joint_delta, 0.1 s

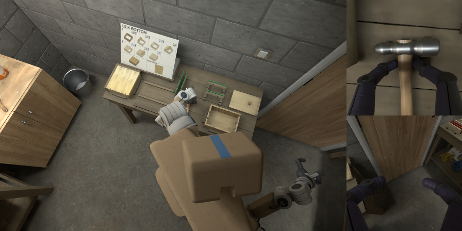R joints 11 -8 -6 119 12 -75 73, 520 -211 373, 81 12 -57, 14 -99 0, 60, tips 0 -39 138, 0 38 139. L joints -6 15 25 73 -25 -62 138, 270 495 18, 12 13 -98, 73 -68 0, 23, tips 0 22 146, 0 -17 147. Torso joints 743. Base. Camera -95 62 1385, 15 28 -95, 87 -49 -1

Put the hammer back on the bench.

R500499501500499500500500t500500500i500500500 L500500499500500500500482t500481493i500523490 B500500500
